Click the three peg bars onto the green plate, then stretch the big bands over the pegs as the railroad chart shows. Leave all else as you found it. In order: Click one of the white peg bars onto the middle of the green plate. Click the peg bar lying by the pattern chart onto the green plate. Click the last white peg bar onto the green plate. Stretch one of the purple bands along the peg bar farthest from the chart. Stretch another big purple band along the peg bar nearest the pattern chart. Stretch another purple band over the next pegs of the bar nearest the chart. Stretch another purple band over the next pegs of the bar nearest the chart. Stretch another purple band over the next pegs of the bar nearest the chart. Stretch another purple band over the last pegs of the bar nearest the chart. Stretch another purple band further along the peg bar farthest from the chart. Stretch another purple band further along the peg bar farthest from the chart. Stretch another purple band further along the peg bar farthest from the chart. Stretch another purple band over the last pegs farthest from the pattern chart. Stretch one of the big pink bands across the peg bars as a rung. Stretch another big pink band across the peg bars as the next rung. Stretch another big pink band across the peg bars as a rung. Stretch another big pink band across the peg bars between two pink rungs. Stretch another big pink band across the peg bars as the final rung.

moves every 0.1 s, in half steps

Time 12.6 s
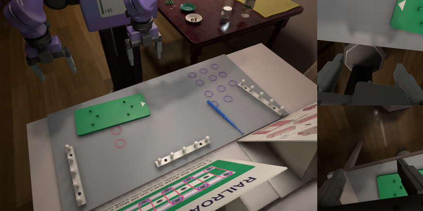C553 R412621380500600500593500536094e421519448 L487622399500600500407500464094e548549453

hold
R500494500 L500494500
R500480500e499482502 L500480500e500482500
R500462500e499464502 L500462500e500464500
R500448500e500450500 L500448500e500450500
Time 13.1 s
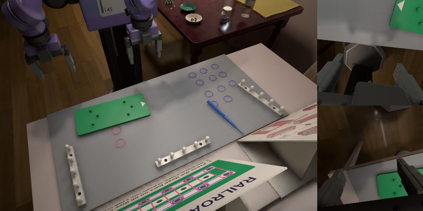C553 R412619379500600500593500536094e421517449 L487619399500600500407500464094e548547454

R499450502e501446498 L499450502e500448500
R500462500e501456496 L500462500e501458498
R500480500 L500480500
hold
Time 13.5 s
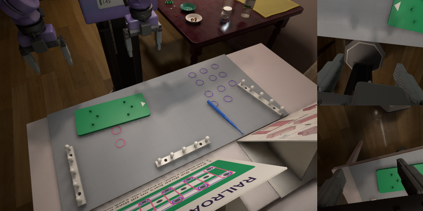C553 R412612380500600500593500536094e421509448 L487612400500600500407500464094e548539453

hold
hold
hold
B500500498
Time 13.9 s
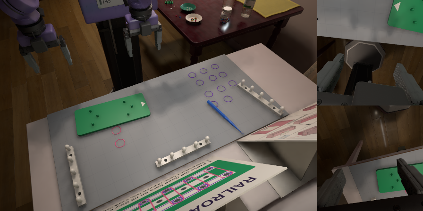C553 R412612380500600500593500536094e421509448 L487612399500600500407500464094e548539453

B500500489
B500500475
B500500459
R496500501 B500500446
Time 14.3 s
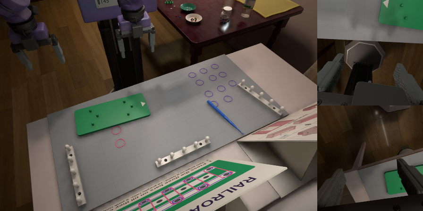C553 R403611383500600500596500528094e418509450 L479612397500600500404500472094e545539447

L496500501 B500500435
R496500501 L496500501 B500500428
R498500501 B500500424
B500500424
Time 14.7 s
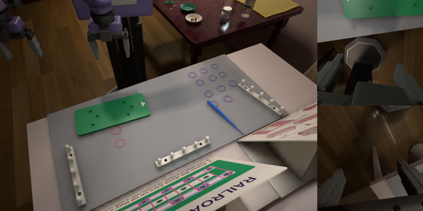C553 R379612395500600500600500508094e409509457 L456612393500600500400500492094e533539429

B500500427
B500500432
B500500441
B500500453
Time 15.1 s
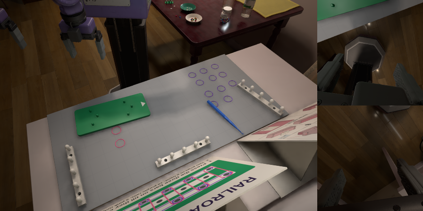C553 R361612410500600500599500489094e401509466 L436612393500600500401500511094e518539414

B500500467
R504498499 B500500481
L504500499 B503500494
R505500497 B513500501
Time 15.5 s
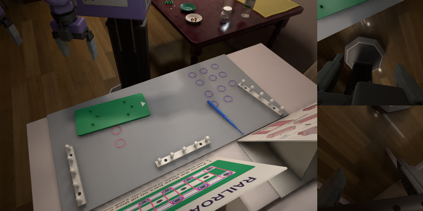C553 R357611414500600500599500484094e399509469 L431612394500600500401500516094e512539409

L503500497 B528500502
L500502492 B542500501
B553500501
B561500501
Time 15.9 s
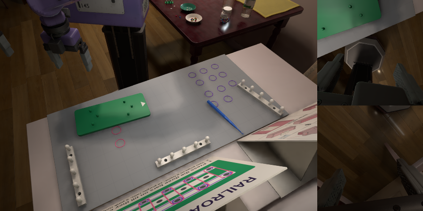C553 R355612395500600500599500484094e397509453 L429612375500600500401500515094e510539394

R499500498 B564500501
B562500500
B557500500
B549500500
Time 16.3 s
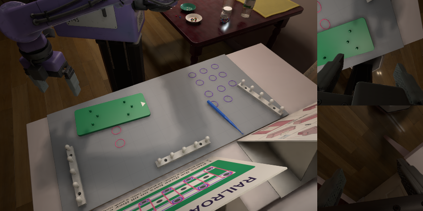C553 R351612370500600500599500484094e393509428 L425612350500600500401500515094e506539369

B538500501
B523500501
B509500502
B501500507
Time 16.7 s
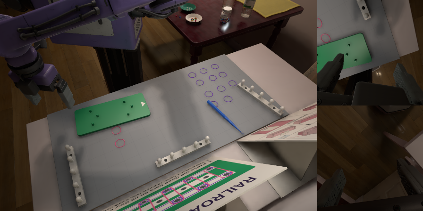C553 R350612361500600501599500485094e391509417 L424613341500600500401500515094e505539358

B499500517
B499500529
R503502495 L503502495 B500500541
B500500551
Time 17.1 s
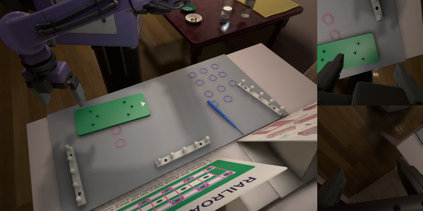C553 R358612354500600500600500494094e394509414 L434612341500600500400500506094e511539363

B500500560
B500500567
R501498502 B500500574
L502500501 B500500578
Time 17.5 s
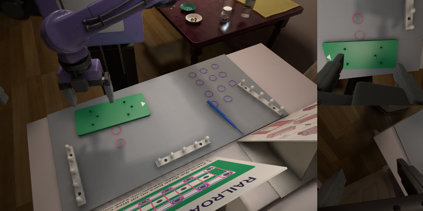C553 R378612339500600500599500514094e401509405 L455612342500600500401500486094e526539378

B500500581
B500500583
R502498501 B500500583
B500500581
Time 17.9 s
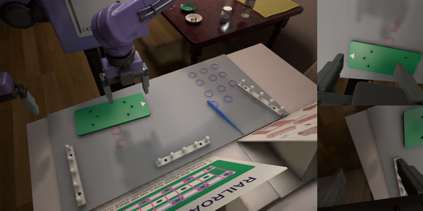C553 R406612328500600500593500537094e412509397 L480612349500600500407500463094e540539400

B500500577
B500500572
R498500499 L498500499 B500500566
B500500558
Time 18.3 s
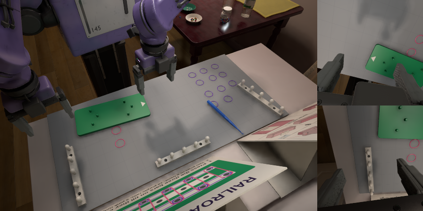C553 R431611323500600500584500555094e423509392 L499612359500600500416500445094e547539422

B500500549
B500500538
R496500499 B500500527
B500500516
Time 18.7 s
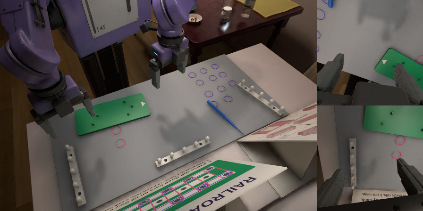C553 R443611323500600500578500563094e430509391 L508612365500600500422500437094e550539435

R496500499 L497500497
hold
hold
hold
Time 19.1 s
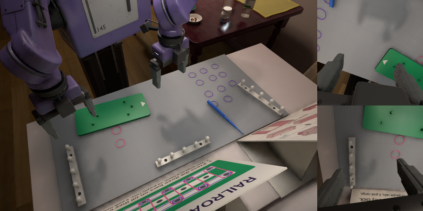C553 R444611323500600500577500563094e430509391 L508612365500600500423500436094e549539436

R499500502
hold
hold
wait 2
L501500498
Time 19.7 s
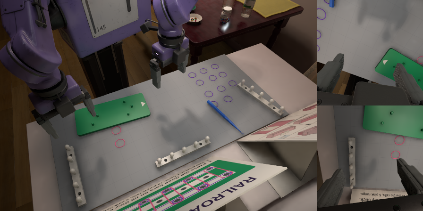C553 R444612323500600500577500563094e430509391 L508612365500600500423500436094e549539436

L503500495496496499500
L509502488492492498500
L516504477489488495500
L523504467485484494500
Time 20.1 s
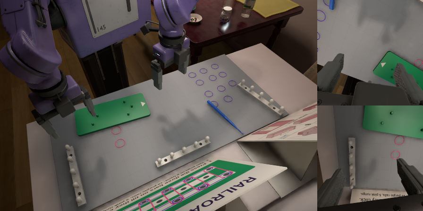C553 R444611323500600500577500563094e430509391 L509613363501600497425499434094e550539436

L530504458479478493500
L536504449473474493500
L542502441467468493500e513514505
L546498434462466496500
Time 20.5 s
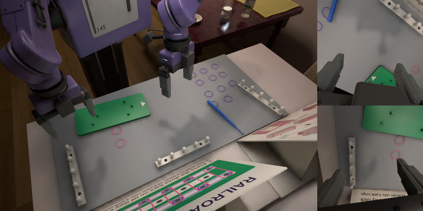C553 R444612323500600500577500563094e430509391 L515613355507598484435492424094e550540436

L550494426457462497500
L554490421452460500500
L555484417448460503500
L553478415444460508500
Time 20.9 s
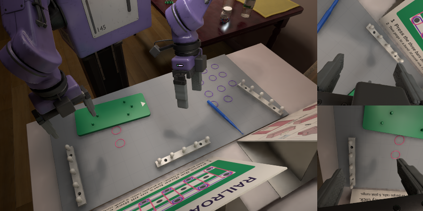C553 R444611323500600500577500563094e430509391 L523612342514591461453471416094e553543437

L553474415441462512500
L551468416440464517500e518520509
L545464421438468523500e518518511
L538460425437474529500e517518513
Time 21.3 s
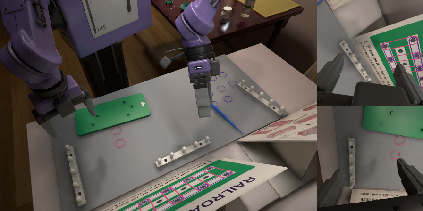C553 R444611323500600500577500563094e430509391 L532607328518575436475441424094e556547438

L528458431438480533500e519524513
L519456437440490538500e519526513
L510458445443500543500e519526513
L499460456449512545500e521528516
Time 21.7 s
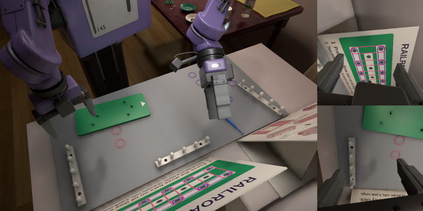C553 R444611323500600500577500563094e430509391 L536600317511552415496415448094e559550440

L487470470457522545500e522532518
L477484486468534543500e522534518
L472506505483542543500e522538518
L473526524498546539500e520532520
